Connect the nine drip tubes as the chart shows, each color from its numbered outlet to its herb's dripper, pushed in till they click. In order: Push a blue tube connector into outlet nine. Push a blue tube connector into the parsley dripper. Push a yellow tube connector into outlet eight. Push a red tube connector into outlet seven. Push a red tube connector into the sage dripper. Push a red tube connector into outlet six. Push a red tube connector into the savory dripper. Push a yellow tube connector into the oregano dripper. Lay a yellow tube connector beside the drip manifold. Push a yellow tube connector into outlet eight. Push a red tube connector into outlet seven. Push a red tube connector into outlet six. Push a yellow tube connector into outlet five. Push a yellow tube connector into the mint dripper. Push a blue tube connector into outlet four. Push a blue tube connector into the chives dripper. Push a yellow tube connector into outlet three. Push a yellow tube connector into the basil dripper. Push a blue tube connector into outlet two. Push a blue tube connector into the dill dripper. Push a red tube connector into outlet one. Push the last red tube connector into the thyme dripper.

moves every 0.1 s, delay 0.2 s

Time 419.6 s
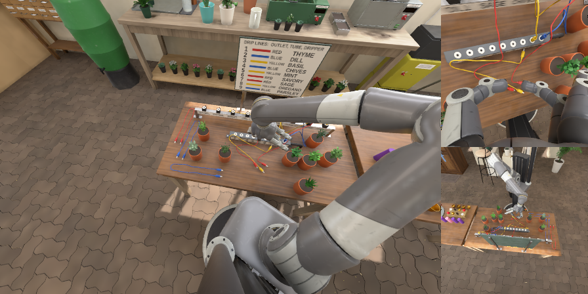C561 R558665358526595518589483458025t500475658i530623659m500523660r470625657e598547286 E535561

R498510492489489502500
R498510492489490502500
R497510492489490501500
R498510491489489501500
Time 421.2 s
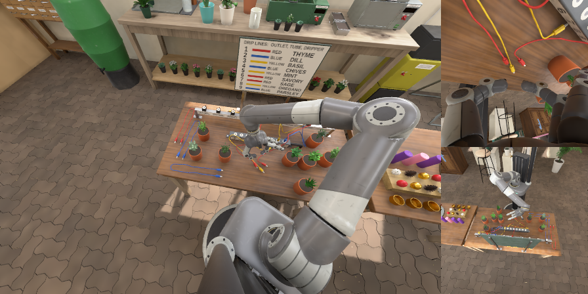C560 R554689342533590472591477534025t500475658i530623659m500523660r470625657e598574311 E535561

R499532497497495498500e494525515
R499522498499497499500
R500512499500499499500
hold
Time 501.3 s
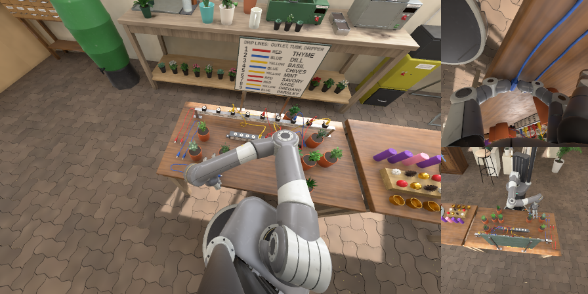C560 R495711321530591528467483593011t500481658i530625657m500515660r470624657e568635330 E535561

R500498500t500508496i500492506m500488494r500492506
R500496500i500492506r500492506
R500489499t500509496i500492506m500487494r500492506
R500479499500499501500t500510495i500492505m500486493r500492505
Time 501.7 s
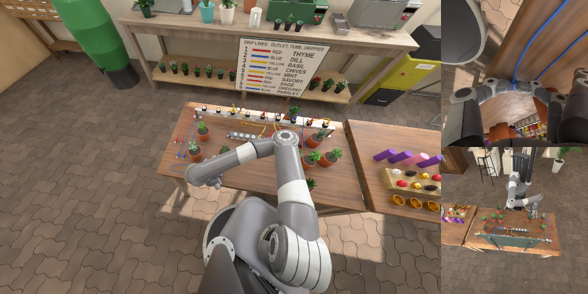C560 R495711321530591528467483593007t500482657i530617663m500512659r470617663e568634331 E535561

R499467499499498503500i500492505m500485492r500492505e509478502
R499456499497497505500t500511494i500493504m500484491r500492505e513477499
R500451499496497506500t500512494i500492504m500483490r500492505e521475498
R503451500496499507500t500514492m500480488r500493504e524479495
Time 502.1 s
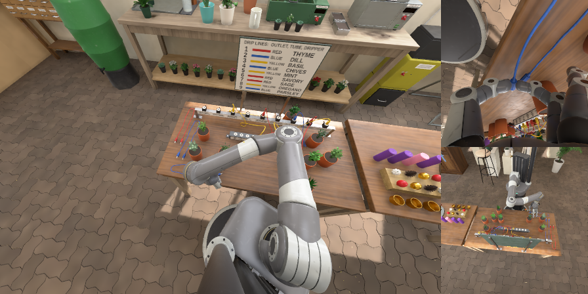C560 R495702321527592528466482592007t500482658i530607670m500512660r470607670e570627331 E535561

R506453501495502509500t500515491i500494503m500478486r500496502e531483492
R510455502494505511500i500494503m500477485e536487487
R513457502495508512500t500516490m500476484r500498500e539490485
R514458503496509512500r500498501e537493484
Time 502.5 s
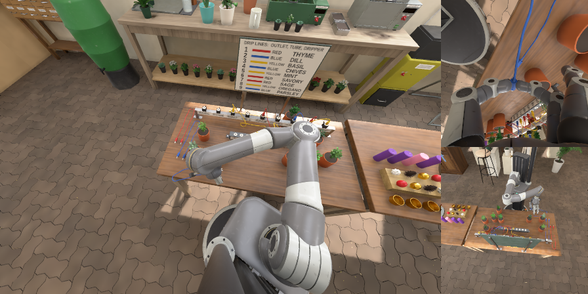C560 R496680320515596522466484593006t500483658i530600674m500512660r470599675e581618329 E535561

R515462503496510511500
R515464505496512511500r500497501
R517467505497513510500
R518470506498513509500e530497480
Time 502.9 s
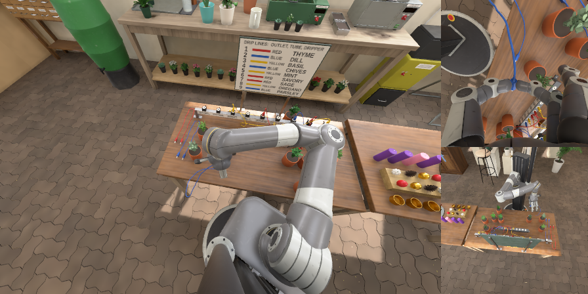C561 R501662321500599515481485597006t500483658i530595676m500512660r470597675e597614322 E535561

R518472507498514509500e527501480
R518473507499514509500e525498479
R518472506499514508500e525495479
R518472506500514509500e524495477
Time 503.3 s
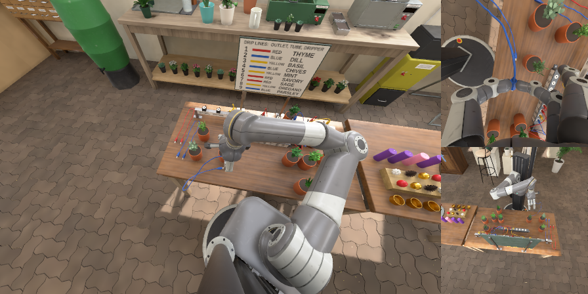C561 R509647324486598514506487599006t500483658i530595676m500512660r470594676e614612310 E535561

R518473507501514509500e523498477
R518473506501514509500e520496477
R518473506501514508500e520495477
R518472505502514508500e518497478
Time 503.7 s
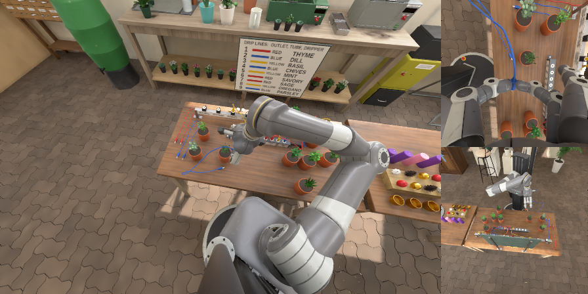C560 R516636326477596518526489596006t500483658i530595676m500512660r470594676e621611303 E535561

R518472505503514508500
R519473505503515508500
R520472504504515507500
R520472503504515507500e512490476
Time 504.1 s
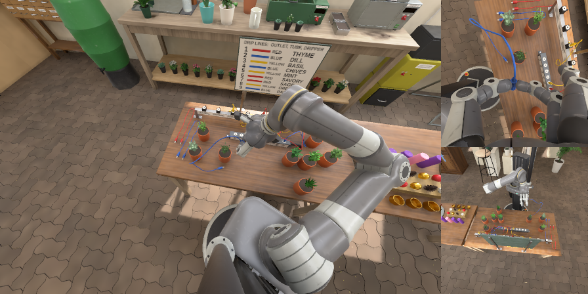C561 R524624329470592527548490587006t500483658i530595676m500512660r470594676e629609293 E535561

R520472503504515506500e511491478
R520472504505515506500
R520471504506516506500
R520472503506516505500e509487476
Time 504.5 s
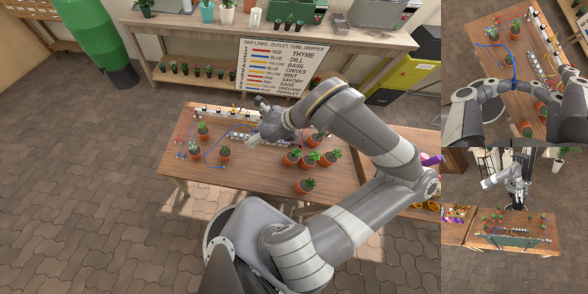C561 R534610331468586541570492571006t500483658i530595676m500512660r470594676e637603279 E535561

R520472503506515505500
R519472504506515505500
R520471504506516504500e504482478
R520471503507516504500e503480474
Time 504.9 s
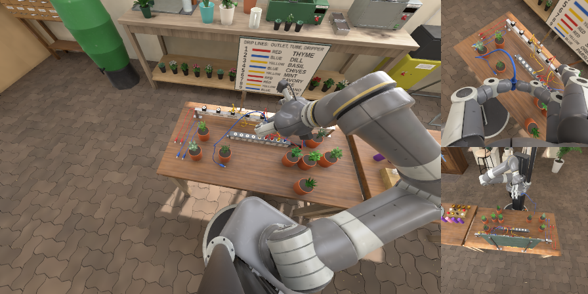C561 R542598333472579554584493554006t500483658i530595676m500512660r470594676e639598270 E535561

R518474504507515503500e503471460
R516477503507514502500e499461446
R512482503507514502500e494459441
R504494504508515502500e491468459
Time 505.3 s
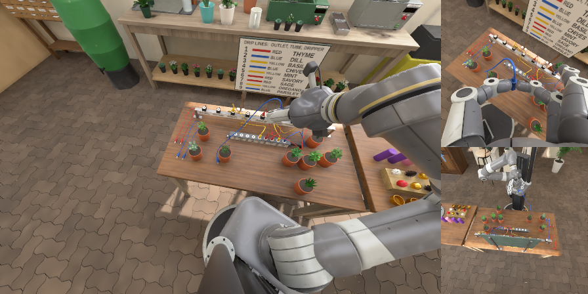C561 R551585335484571568595494530006t500483658i530595676m500512660r470594676e640583251 E535561

R496508505508515502500e489474479
R487521507508516501500e485469491
R481530507508516500500
R478535508508515500500e469455511
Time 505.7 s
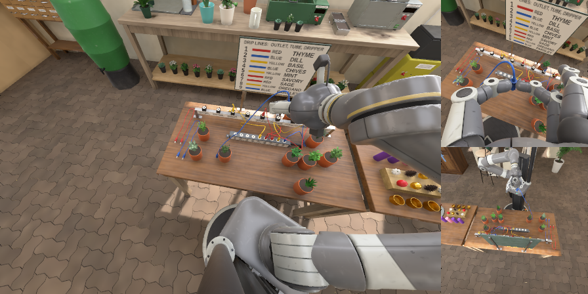C560 R553583337497564576599494509006t500483658i530595676m500512660r470594676e637572239 E535561

R478535511506514499500e466456530
R478534515505513499500e462462547
R478534518504511499500e460470554
R479535518504509499500e454471548
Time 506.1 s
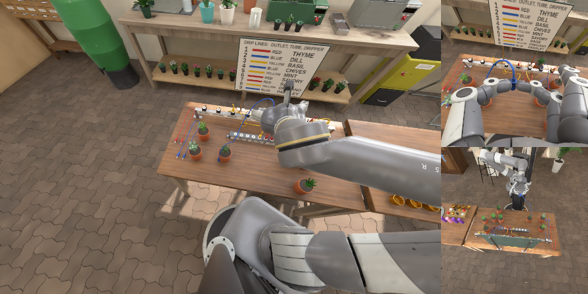C560 R545597341516556581599494485006t500483658i530595676m500512660r470594676e624553245 E535561

R481534518503508499500e444466535
R483529515502507499500e443469524
R486523513502506499500
R488521512501505500500
